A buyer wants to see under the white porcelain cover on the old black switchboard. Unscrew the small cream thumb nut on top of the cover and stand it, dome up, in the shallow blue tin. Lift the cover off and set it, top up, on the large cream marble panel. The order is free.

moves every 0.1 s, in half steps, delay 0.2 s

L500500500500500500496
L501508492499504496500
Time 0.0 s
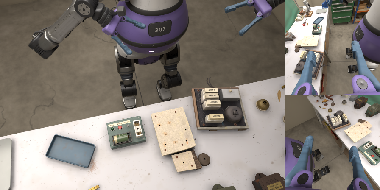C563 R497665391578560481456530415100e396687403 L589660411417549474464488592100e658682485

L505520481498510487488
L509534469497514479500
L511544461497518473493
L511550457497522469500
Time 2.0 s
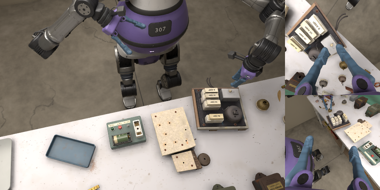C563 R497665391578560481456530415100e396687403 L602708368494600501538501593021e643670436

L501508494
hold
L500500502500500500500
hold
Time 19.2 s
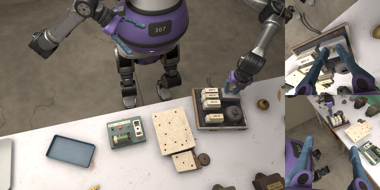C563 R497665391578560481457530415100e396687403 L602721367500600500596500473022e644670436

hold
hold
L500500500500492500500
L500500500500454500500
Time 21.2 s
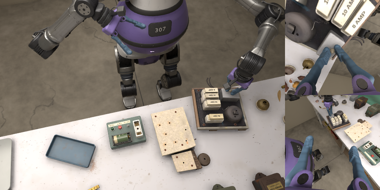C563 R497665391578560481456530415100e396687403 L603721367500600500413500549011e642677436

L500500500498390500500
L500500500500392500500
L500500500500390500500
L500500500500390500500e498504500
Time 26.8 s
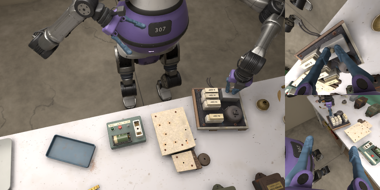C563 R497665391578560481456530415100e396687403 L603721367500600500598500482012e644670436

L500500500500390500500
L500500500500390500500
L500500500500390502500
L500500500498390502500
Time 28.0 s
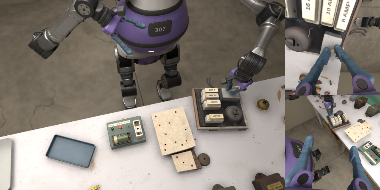C563 R497665391578560481456530415100e396687403 L603721367500600500433500574012e643675436

L500500500500390498500
L500500500500392500500
L500500500500390500500
L500500500500390500500
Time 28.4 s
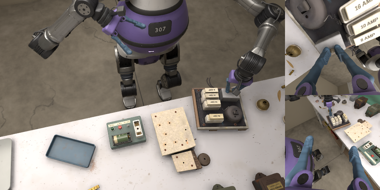C563 R497665391578560481456530415100e396687403 L603721367500600500400500500012e642677436

L500500498500390500500
L500500500500390500500
L500500500500390500500
L500500500500390498500
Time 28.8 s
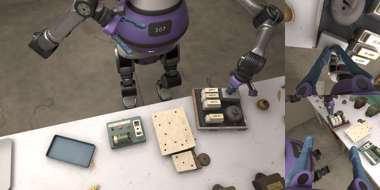C563 R497665391578560481456530415100e396687403 L602721367500600500433499426012e641680436

L500498500500390500500
L500498500500390500500
L500496500502390500500
L500496500500390500500
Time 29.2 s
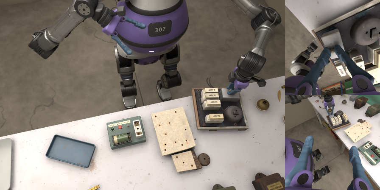C563 R497665391578560481456530415100e396687403 L602721367500600500509500400012e640683436

L500496500500398500500
L500496500500436500500
hold
hold
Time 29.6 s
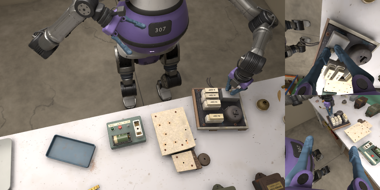C563 R497665391578560481456530415100e396687403 L603721367500600500570500429012e639685436

hold
L500496500500500500510
L500498500500508500500
L500498500500546500500
L500498500500588500500
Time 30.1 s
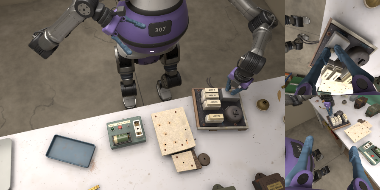C563 R497665391578560481456530415100e396687403 L603721367500600500570500428013e639685436

L500502500500606500500
L502502500500610500500
L500502502500610500500
L500500500500610500500
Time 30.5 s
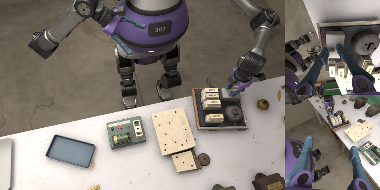C563 R497665391578560481456530415100e396687403 L603721367500600500504500400022e640682436

L500500500500610500500
L500500500500610500500
L500500500500610500500
L500500500500610500500
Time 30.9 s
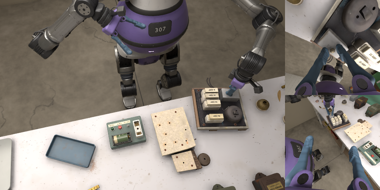C563 R497665391578560481456530415100e396687403 L603721367500600500429500430022e641679436

L500500500500608500500
L500500500500608500500
L500500500500610500500
L500500500500610500500
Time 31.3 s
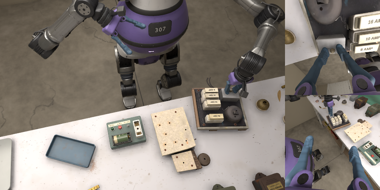C563 R497665391578560481456530415100e396687403 L603721367500600500400500505022e642677436

L500500500500610500500
L500500500500610500500
L500500500500610500500
L500500500500610500500
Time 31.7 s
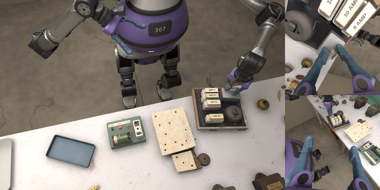C563 R497665391578560481456530415100e396687403 L603721367500600500437500577022e643675436

L500500500500610500500
L500500500500610500500
L500500500500610500500
L500500500500610500500
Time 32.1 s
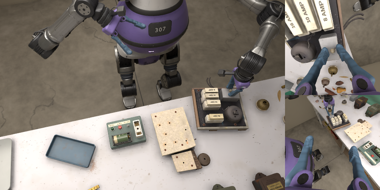C563 R497665391578560481456530415100e396687403 L602721367500600500515500599022e643673436

L500500500500608500500
L500500500500608500500
L500500500500610500500
L500500500500610500500
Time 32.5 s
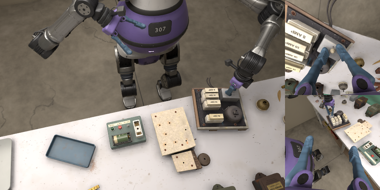C563 R497665391578560481456530415100e396687403 L602721367500600500583500556022e643671436

L500500500500610498500
L500500500500602498500
L500500500500564500500
L500500500500522500500
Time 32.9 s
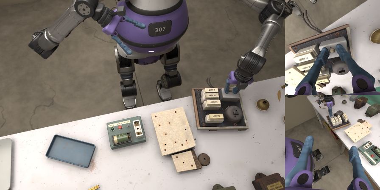C563 R497665391578560481456530415100e396687403 L602721367500600500598500478022e643670436

hold
L500500500500500500478
hold
hold
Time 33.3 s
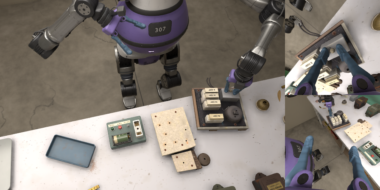C563 R497665391578560481456530415100e396687403 L603721367500600500595500468022e644670436

hold
hold
hold
L500500500500492500500
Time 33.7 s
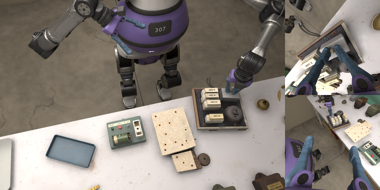C563 R497665391578560481456530415100e396687403 L603721367500600500595500469012e644670436

L500500500500454500500
L500500500500412500500
L500500500500394502500
L500500500500390502500
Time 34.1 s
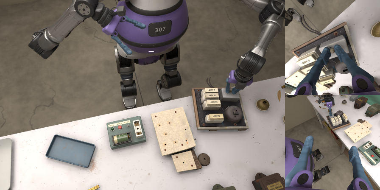C563 R497665391578560481456530415100e396687403 L603721367501600500600499502012e643670436

L500500500500390500500
L500500500500390500500
L500500500500390500500
L500500500500392500500
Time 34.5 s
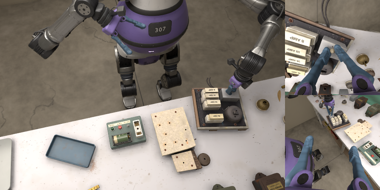C563 R497665391578560481456530415100e396687403 L603721367500600500565500576012e643672436

L500500500500390500500
L500500500498390500500
L500500500498390500500
L500500500500390500500
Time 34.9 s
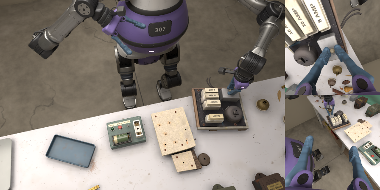C563 R497665391578560481456530415100e396687403 L603721367500600500488500599012e643674436

L500500500500390500500
L500500500498390500500
L500500500498390500500
L500500500500390500500
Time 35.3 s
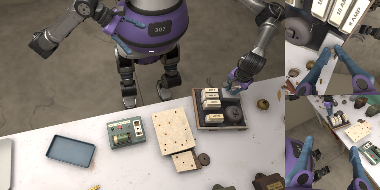C563 R497665391578560481456530415100e396687403 L603721367500600500419500558012e642676436

L500500498500390500500
L500500498500392500500
L500500498500390500500
L500500498500390500500e498504500
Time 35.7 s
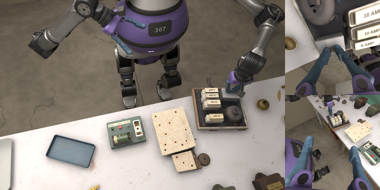C563 R497665391578560481456530415100e396687403 L603721367500600500402500479012e642678436

L500500498500390498500
L500500498500390498500
L500498500500390500500
L500498500500390500500
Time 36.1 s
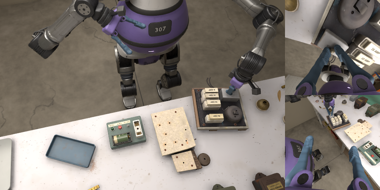C563 R497665391578560481457530415100e396687403 L602721367500600500450500414012e641680436

L500496500500390500500
L500496500500390500500
L500496500500390500500
L500494500500398500500
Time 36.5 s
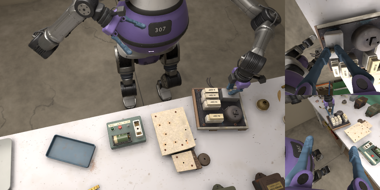C563 R497665391578560481456530415100e396687403 L602721367500600500530500405012e640683436

L500494500500436500500
hold
hold
L500494500500500500500
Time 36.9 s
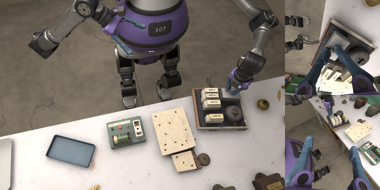C563 R497665391578560481456530415100e396687403 L602721367500600500572500430012e639685436

L500494500500500500510
L500496500
L500498500500508500500
L500498500500546500500
L500502502502586500500
L502502500500604500500
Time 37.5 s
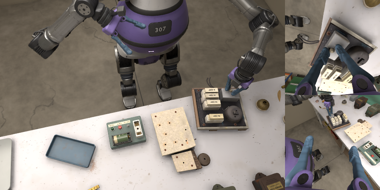C563 R497665391578560481457530415100e396687403 L602720367500600500567500425022e639684436

L500502500500608500500
L500500500500608500500
L500500502500608500500
L500500502500608500500
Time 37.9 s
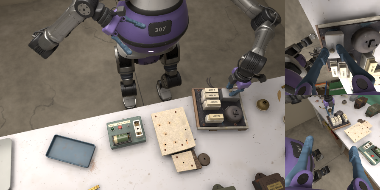C563 R497665391578560481456530415100e396687403 L603721367500600500495500400022e640681436

L500500500500608500500
L500502500500608500500
L500500500500608500500
L500500500500608500500
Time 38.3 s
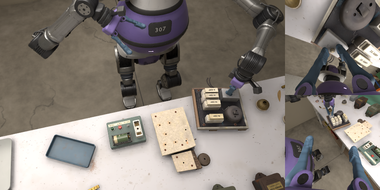C563 R497665391578560481456530415100e396687403 L603721367500600500424500435022e641678436

L500500500500608500500
L500500500500608500500
L500500500500608500500
L500500500500608500500
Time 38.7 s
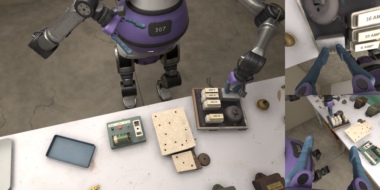C563 R497665391578560481456530415100e396687403 L603721367500600500401500512022e642676436

L500500500500608500500
L500500500500608500500
L500500500500608500500
L500500500500608500500
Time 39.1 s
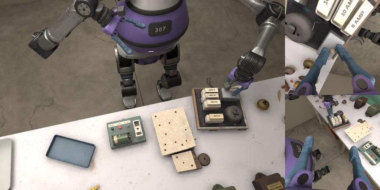C563 R497665391578560481456530415100e396687403 L603721367500600500441500581022e643674436

L500500500500608500500
L500500500500608500500
L500500500500600500500
L500500500500562500500
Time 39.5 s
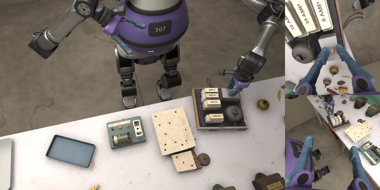C563 R497665391578560481456530415100e396687403 L602721367500600500518500598022e643672436

L500500500500522500500
hold
L500500500500500500478
hold
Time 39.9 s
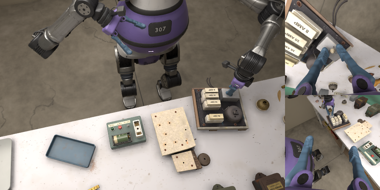C563 R497665391578560481456530415100e396687403 L602721367500600499554501584022e643672436

hold
hold
hold
hold
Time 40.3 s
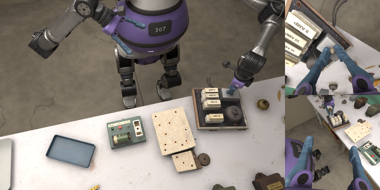C563 R497665391578560481456530415100e396687403 L603721367500600499554501584012e643672436

L500500500502492500500
L500500500502456500500
L500500500500420500500
L500500500500404498500
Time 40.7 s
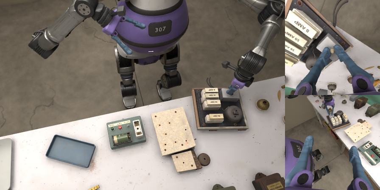C563 R497665391578560481456530415100e396687403 L603721367500600500541500591011e643672436

L500500500500400500500
L500500500500398500500
L500500500500398500500
L500500500500400500500
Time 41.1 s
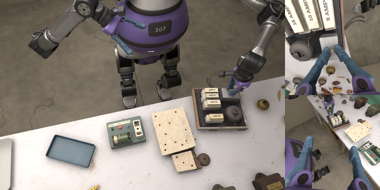C563 R497665391578560481456530415100e396687403 L603721367500600500468500595011e643674436

L500500500500400500500
L500500500500398500500
L500500500500398500500
L500500500500400500500
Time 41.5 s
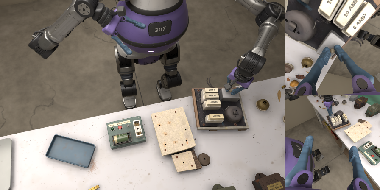C563 R497665391578560481456530415100e396687403 L603721367500600500411500546011e642675436

L500498500500400500500
L500498500498400500500
L500496500498398500500
L500498500500398500500
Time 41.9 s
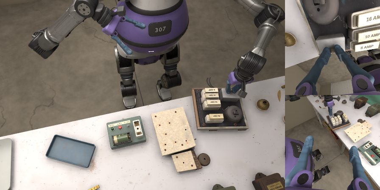C563 R497665391578560481456530415100e396687403 L603721367500600500404500472011e642677436

L500500500500406500500
L500500500500442500500
L500498500500480500500
hold
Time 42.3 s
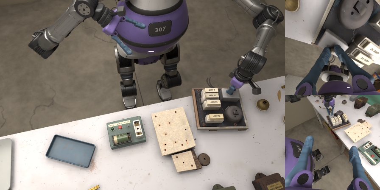C563 R497665391578560481456530415100e396687403 L603720367500600500439500421011e641679436

hold
L500484500
L496466499500502500500
L481458493500512500500e495474483
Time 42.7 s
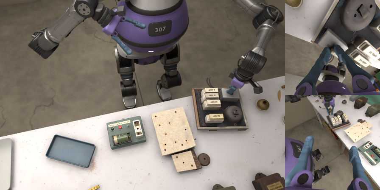C563 R497665391578560481456530415100e396687403 L603719367500600500440500420011e641679436

L464464484500524500500e487464471
L453478476500532500500e477470466
L448494475500536500500
L445502476500536500500
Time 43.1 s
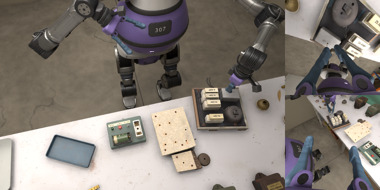C563 R497665391578560481456530415100e396687403 L596711364500600500428500430011e638672430

L446502474500536502500
L446502474500538502500
L446502474498538500500
L446502474498536500500
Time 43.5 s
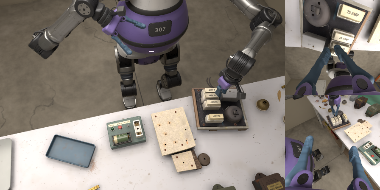C563 R497665391578560481456530415100e396687403 L584712359500600501412500453011e630672422

L446502474500536500500
L446502474500536500500
L444500474498536500500
L444502474498536500500
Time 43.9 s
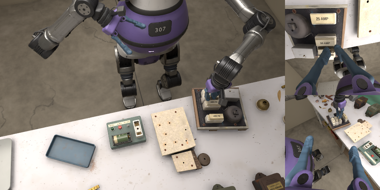C563 R497665391578560481456530415100e396687403 L572712353500600500402500480011e620670416

L446502474500538500500
L446502474500538502500
L446500474500536502500
L445502476498536500500
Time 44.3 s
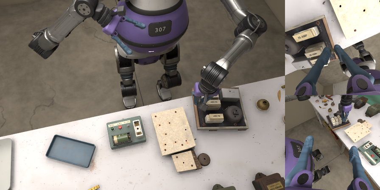C563 R497665391578560481456530415100e396687403 L559713348500600500400500508011e608668410

L445506476498536500500
L446518474498534500500
L449534475500530500500
L463552481500520500500
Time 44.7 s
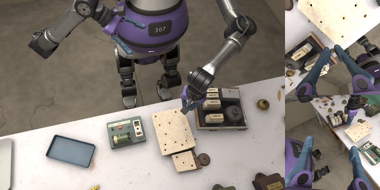C563 R497665391578560481456530415100e396687403 L547715342500600500406500535011e595667406

L477560490
L489554494
L494542497
L498526500
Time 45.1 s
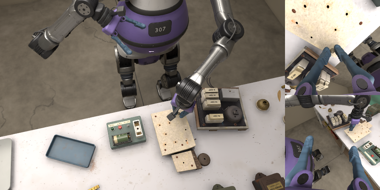C563 R497665391578560481456530415100e396687403 L541726339500600501410500543011e587671405

L498516500
hold
hold
hold
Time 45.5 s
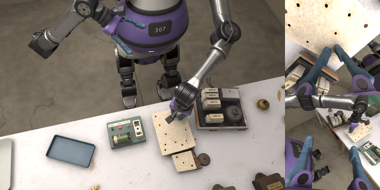C563 R497665391578560481456530415100e396687403 L541730339500600500410500543011e586673405

L500500500500500500510
hold
hold
hold
hold
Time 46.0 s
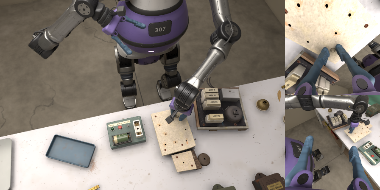C563 R497665391578560481456530415100e396687403 L541730339500600500410500543021e586673405

hold
R510510488498502502495 L500482500
R523522473495506503486 L502462500498504502500
R533532463493508505500 L506444501492512511500
R538538456493510507478 L510438504489522518503
